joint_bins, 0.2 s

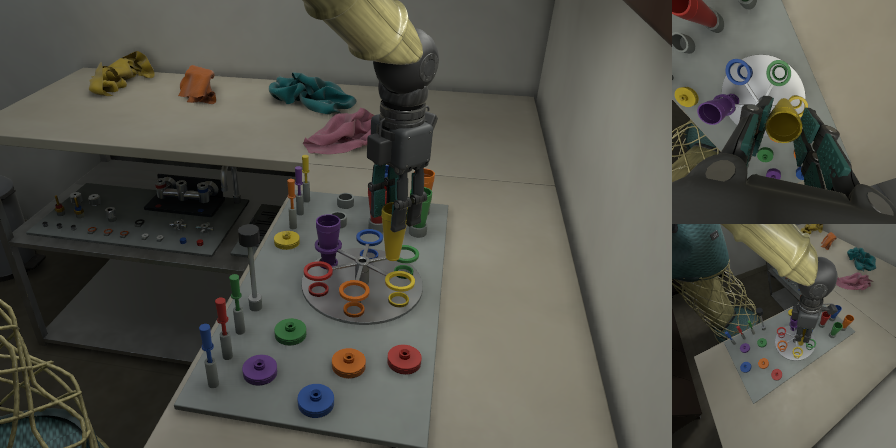R joints 134 28 13 92 -39 -49 9, 800 -366 173, 0 1 -100, 14 -99 -1, 39. Torso joints 655. Camera 392 -1030 627, 36 77 -53, 91 -42 0

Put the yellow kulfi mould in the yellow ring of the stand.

127 133 124 126 127 128 122 1 128
